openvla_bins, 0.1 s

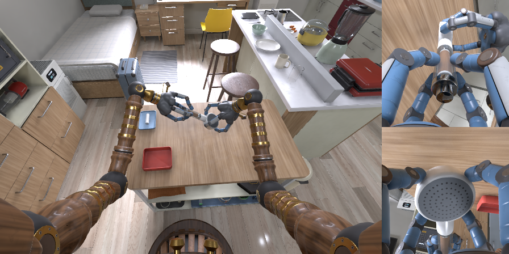R 122 -35 958, -57 35 74, -61 42 -67, 87, tips 0 -53 178, 54 0 178, 0 53 178, -53 0 178. L -13 -81 885, 82 30 49, 47 -84 -27, 31, tips 0 24 178, 25 0 178, 0 -26 178, -25 0 178. Base. Head 2 53. Camera 861, 0 -60 -80

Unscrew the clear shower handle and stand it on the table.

128 128 128 128 128 128 94 128 128 128 128 128 128 128 128 128 128 128 128 128 128 128 132 128 131 42 128 128 128 128 128 128 128 128 128 128 128 128 128 128 128 128 128
